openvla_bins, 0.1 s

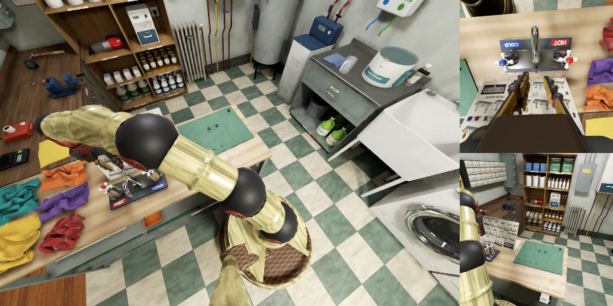R -532 59 707, 0 50 87, -90 38 -22, 33. Base. Camera 860, 1 -50 -86

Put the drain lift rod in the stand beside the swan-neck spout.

128 124 122 128 129 128 136 128 128 128
